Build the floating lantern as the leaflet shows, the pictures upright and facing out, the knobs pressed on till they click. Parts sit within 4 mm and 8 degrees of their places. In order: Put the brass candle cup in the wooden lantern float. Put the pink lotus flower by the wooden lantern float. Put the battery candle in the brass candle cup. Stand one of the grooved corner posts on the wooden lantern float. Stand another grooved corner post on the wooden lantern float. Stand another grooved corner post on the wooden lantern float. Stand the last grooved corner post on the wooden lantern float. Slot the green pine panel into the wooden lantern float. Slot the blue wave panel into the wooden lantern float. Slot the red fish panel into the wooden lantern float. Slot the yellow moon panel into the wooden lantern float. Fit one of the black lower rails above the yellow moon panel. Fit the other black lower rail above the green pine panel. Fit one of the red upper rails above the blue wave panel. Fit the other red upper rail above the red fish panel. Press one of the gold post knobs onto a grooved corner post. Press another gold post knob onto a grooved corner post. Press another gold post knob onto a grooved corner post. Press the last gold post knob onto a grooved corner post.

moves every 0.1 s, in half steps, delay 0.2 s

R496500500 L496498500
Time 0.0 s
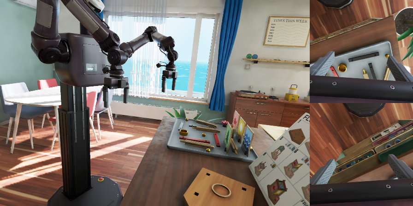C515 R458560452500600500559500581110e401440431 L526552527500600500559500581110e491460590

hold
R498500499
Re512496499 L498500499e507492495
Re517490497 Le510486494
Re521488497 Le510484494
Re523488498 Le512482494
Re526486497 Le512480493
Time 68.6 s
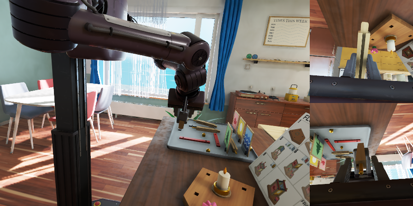C515 R530552406510571570401500514041e454490329 L531563414490571430599500485019e511506532

hold
R497498501500500500469
hold
hold
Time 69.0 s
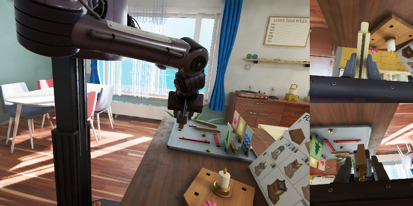C515 R530554408510570570401500514041e455491330 L531562414490571430599500485019e511506532

hold
hold
hold
hold
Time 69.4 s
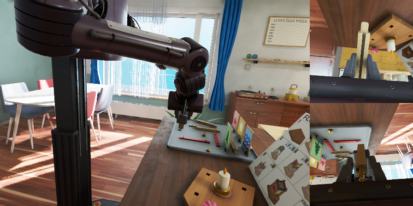C515 R530554408510570570401500514020e455491330 L531563414490571430599500485019e511506532

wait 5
R496498503
hold
hold
L499498502500500500517
hold
hold
hold
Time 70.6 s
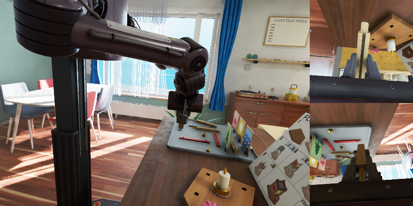C515 R530554408510570570401500514020e455491330 L531562414489571430599500485019e512506532

L496500503
hold
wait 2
R495494487 L501476525
R495494464497498501500 L502458552504500500500
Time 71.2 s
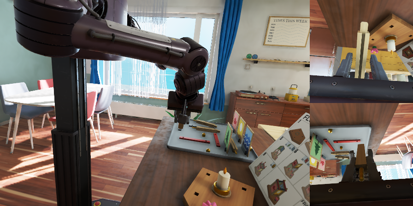C515 R530554408510570570401500514020e455491330 L531563414490571430599500485036e512506532

R496504429487484500500 L493466588519500498500
R504516400476466500500 L481486617538500494500e509448546
R515524390467452500500e584472518 L474498632554500493500
R525528392461444497500e602454527 L474504638566500492500e532434502
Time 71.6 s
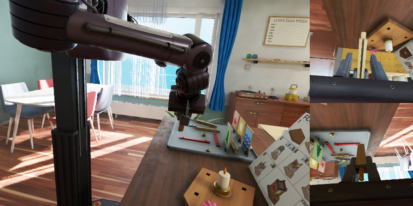C515 R529554399507573568400501509020e455489329 L530557424490575435599500485036e511501540

R538526394458442491500e603446534 L475504639571502492500e544414486
R548524401458440486500e594444541 L475500635567502490500e546402478
R557522410459440483500e587446546 L476498615548500492500e528416489
R568520417462442477500e576448550 L481496586529500496500e512438499
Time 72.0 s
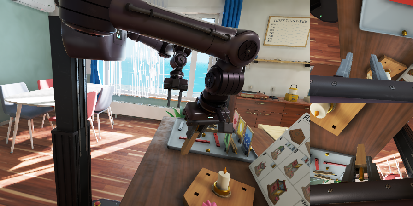C515 R535560375487588545405501470020e473480334 L525557454496597475599500485036e517486544

R586520423465442472500e568456553 L487498549516500499500e505466498
R595522432467444471500e560482555
R582524449478458476500e547502549
R561526465487474485500e536520546 L500498500
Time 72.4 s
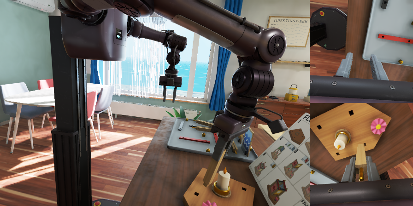C515 R553566354491599510431501427020e492469346 L522556472500600500599500485036e521472543

R531518482493488492500
R506510496
R495502502499498497500
hold
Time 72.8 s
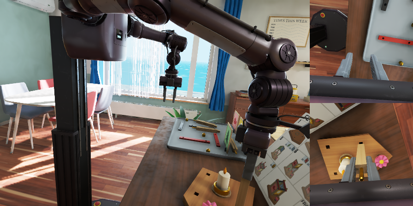C515 R564571348499600500444500417020e496471351 L522557472500600500599500485036e521472543

hold
hold
hold
hold
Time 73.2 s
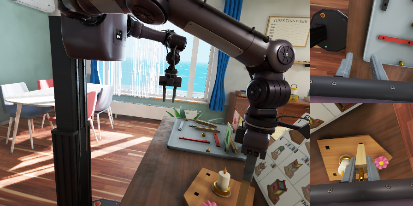C515 R564572348500600500445500417020e496471351 L522556472500600500599500485036e521472543

L497500501
L498500499
hold
hold
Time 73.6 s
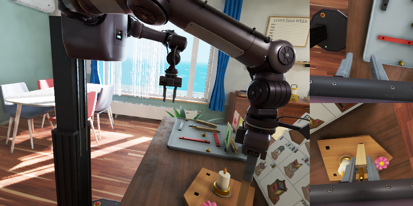C515 R564572348500600500445500417020e496471351 L522557472500600500599500485036e521472543

hold
R496500503
R496504503
R496506503
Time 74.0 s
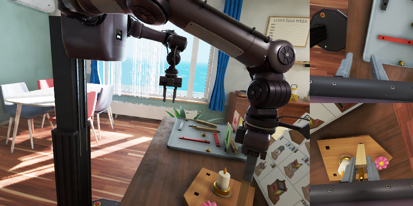C515 R564572348500600500445500417020e496471351 L522557472500600500599500485036e521472543

R496508503
R496508503
R497508501
R497508501
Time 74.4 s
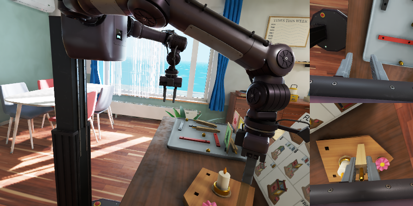C515 R564574348500600500445500417020e496472351 L522557472500600500599500485036e521472543

R497508501500500500500
R497508501
R496508503
R496508503
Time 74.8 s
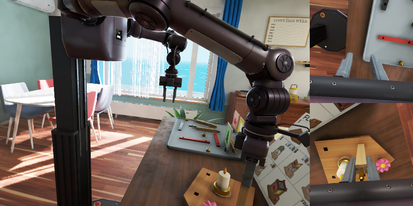C515 R564577348499600501445500417020e497474353 L522557472500600500599500485036e521472543

R496506503
R496504503
hold
hold
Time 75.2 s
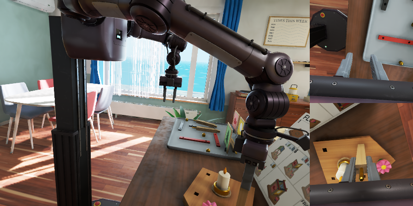C515 R564578348499600501445500417020e497475354 L522557472500600500599500485036e521472543

hold
R496502500
R496500500500500500521
hold
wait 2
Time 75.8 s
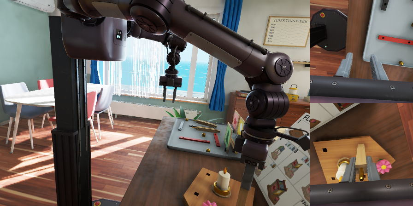C515 R564578348499600501445500417020e498475354 L522557472500600500599500485036e521472543

hold
hold
hold
R496496503
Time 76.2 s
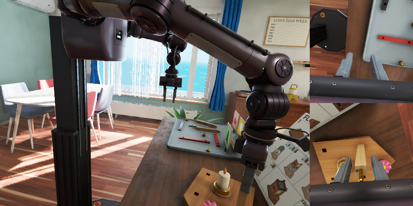C515 R564579347499600500445500417041e497476354 L522557472500600500599500485036e521472543

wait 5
R495498502
R493498501
hold
hold
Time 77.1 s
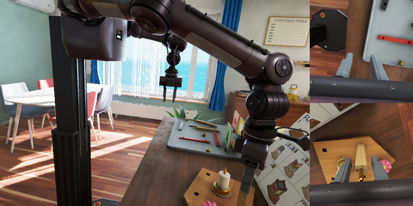C515 R564578348499600500445500417041e497475354 L522557472500600500599500485036e521472543

R496496503
R496494503 L498500508500498500500
R496482503 L503502539500486500500e486476529
R492466507502504501500 L509504573500472500500e471450555
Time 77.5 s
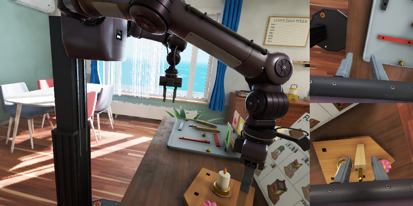C515 R564578348499600500445500417041e497475353 L522557472500600500599500485036e521472543

R473442529508520511500 L513504602498456499500e450446580
R450428554516538521500 L515504621498442499500e430470591
R439434573524550525500e489472486 L518504629500434500500
R432448583530556525500e483466476 L519504627500432500500
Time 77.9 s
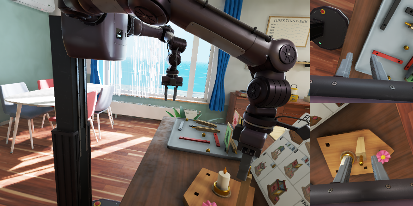C515 R561569351494600505436500423041e496471351 L525558489500600500599500512036e514464554

R431454580533558523500e464474460 L519506622500430500500
R434456577536560522500e448488451 L518506620500428500500
R438458579541558517500 L517506617502428501500
R439456582540558513500 L518504615502430501500
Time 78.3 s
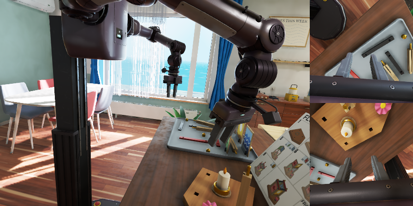C515 R547557369486594532410501456041e489464343 L530559518500600499579501561036e494463573

R439450582541558506500 L518504615501430498500
R441448581539554501500 L517506617501428498500
R449454569530540501500 L518504620502428501500
R462464553520524501500 L519504622502428501500
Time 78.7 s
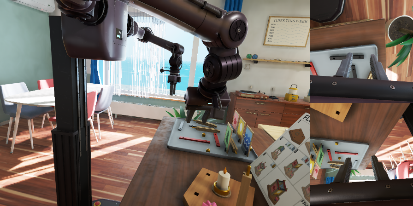C515 R535548386500579561400501499041e467468329 L534561543500600499536501593036e477464580

R480482528511512501500 L521508623500430500500
R493496510504504500500 L523508622501434498500
L522506621503438499500
L518504615500444500500
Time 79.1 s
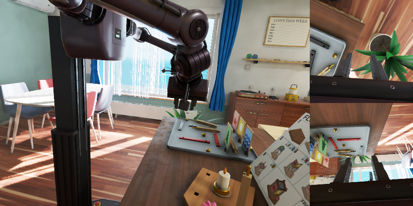C515 R528541396511571570401500515041e451469324 L539562574500600500475500597036e472465582

L512502595500458500500
R495498497 L507500570503474499500
L502498537
L499498511
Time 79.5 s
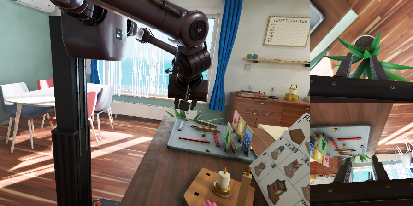C515 R528542396511571570401500515041e451469324 L543563596500600499445500583036e476465581

L498498499500500500500
L497498496
hold
hold
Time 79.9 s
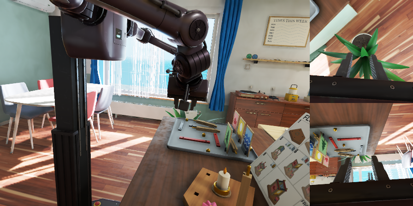C515 R528541396511571570401500515041e451469324 L543563597500600500444500583036e477465580

hold
R499500497 L497496496
R500502496 L496496494
hold
R497500496
hold
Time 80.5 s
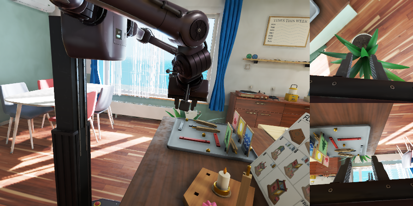C515 R528542396511571570401500515041e451469324 L543563597500600500444500583036e477465580

hold
B500500498
B500500491
B500500481
B500501470
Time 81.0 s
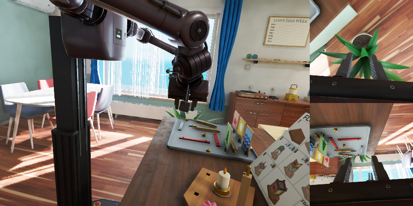C515 R528542395511571570401500515041e451469324 L543563597500600500444500583036e477465580

B499501459
B499500450
B499500443
B499501436
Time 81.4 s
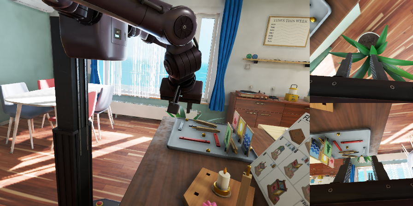C515 R521542385518571568403500526041e433469322 L558564584500600500454500589036e492465573

B499501430
B500501427
B500501424
B499501423
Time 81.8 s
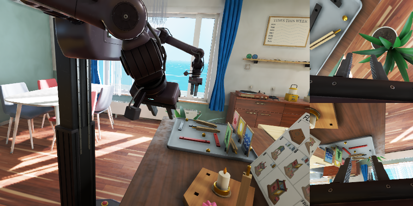C515 R507542370530571564409500542041e412469323 L578563559500600500470500595036e509465563

B499501424
B499500425
B499500429
B499501435
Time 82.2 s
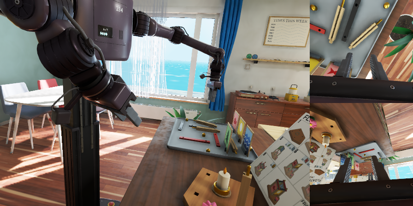C515 R482542353546571554424500565041e374469334 L600563517500600500496500600036e537465535

B499501441
B499500449
B500500457
B500501467
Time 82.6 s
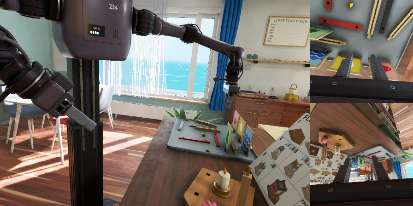C515 R462542346555571545436500577041e357469344 L607563486500600500514500599036e547465518

B500501477
B500500488
hold
hold
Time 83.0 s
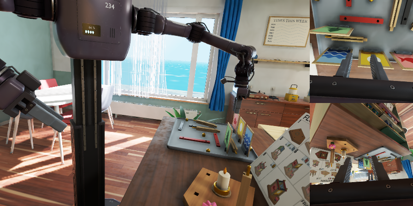C515 R450542343559571539445500583041e345469353 L609563467500600500524500597036e553465505

hold
hold
hold
L497528501
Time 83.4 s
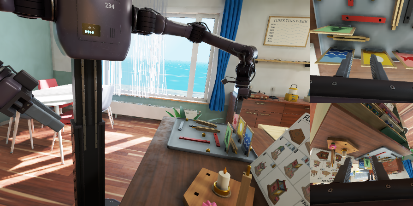C515 R449542343559571539445500584041e344469353 L610563466500600500525500597036e553465505

L496560503
L496582503
L496590503
L496578503
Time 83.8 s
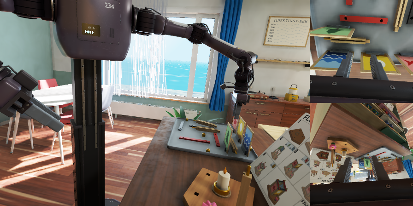C515 R449542343559571539445500584041e345469353 L610572466499600500525500597036e554467502

L496554503
L496526503
L496506503
hold
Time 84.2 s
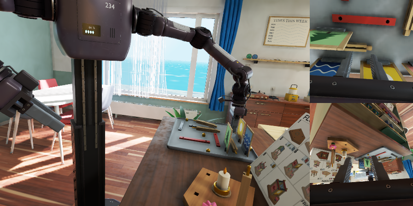C515 R450542343559571539445500584041e345469353 L609588467499600500525500597036e556472495

hold
hold
hold
L498498499
L499496497
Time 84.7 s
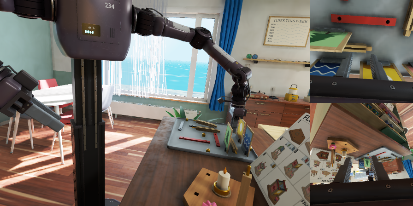C515 R449542343559571539445500584041e345469353 L609588467500600500525500597036e556473495

L498496499
hold
hold
L495510502500498500464
L494524504500496500500
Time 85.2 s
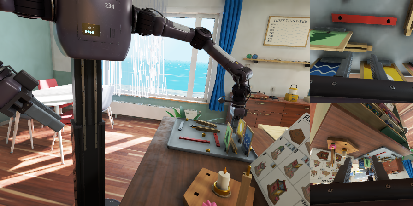C515 R449542343559571539445500584041e345469353 L610588466500600500525500597036e556473494

L494534504
L495536502501498498500
L497534501
L497530501
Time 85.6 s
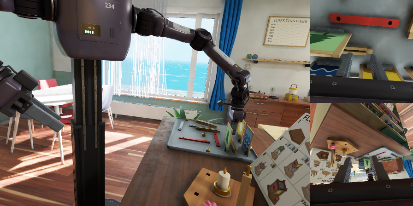C515 R449542343559571539445500584041e345469353 L609593467499600500523500597036e556476492

L497522501
L496514503
L498504508
L500502518
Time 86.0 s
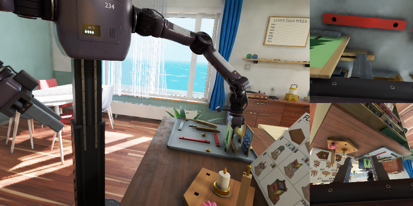C515 R449542343559571539445500584041e345469353 L609601467500600500522500597000e556480488

L502502523
L502502523
L504502524500500500500
L503502526
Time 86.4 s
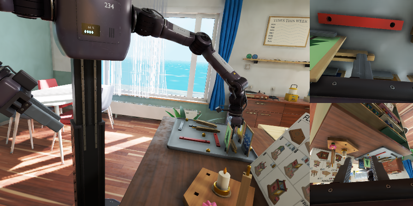C515 R449542343559571539445500584041e344469353 L609601469500600500522500597000e556480489

L503502526
L503502526
L501502525
L500502522
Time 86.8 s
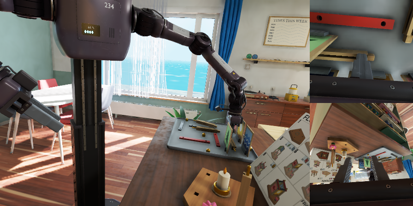C515 R449542343559571539445500584041e345469353 L611601474500600500522500597000e556480491

L494502517
L486502511
L479502508e500488509
L475502506
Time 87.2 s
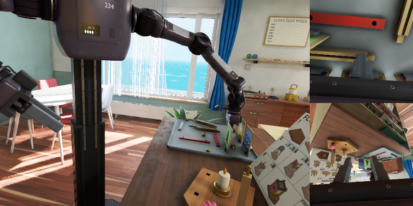C515 R449542343559571539445500584041e345469353 L611601478500600500522500598000e555480493

L480498504
L490492502
L497474501
L497460501
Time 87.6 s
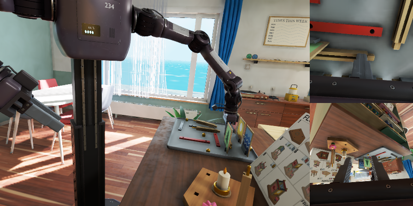C515 R449542343559571539445500584041e345469353 L607601479500600500522500598000e555477495

L497470501
hold
hold
hold
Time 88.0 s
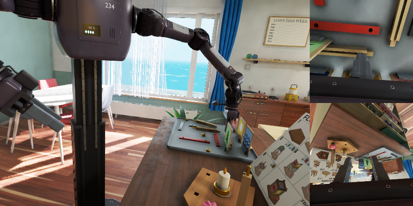C515 R449542343559571539445500584041e345469353 L607595479500600500522500598000e555474499

R496500503 L497482501
R494500504 L497468501500504500536
L497466501500528500500
L496472500500554500500
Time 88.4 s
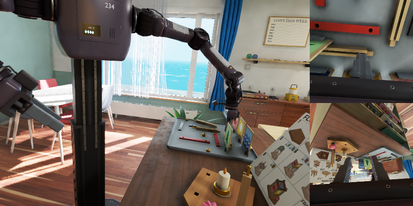C515 R449542343559571539445500584041e344469353 L607593479500600500523500597000e554472501

L498478499500568500500
L499484497500574500500
L498490495500576500500
L496496494500574500500
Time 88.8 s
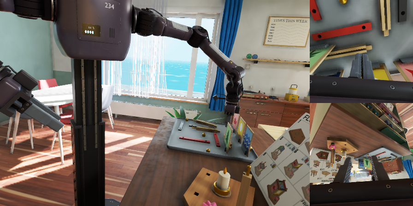C515 R449542343559571539445500584041e344469353 L607588479500600500555500584009e554470502

L497502492500574500500
L498504490500574500500
L499506488500574500500e508502479
L497508488500572500500e506498478
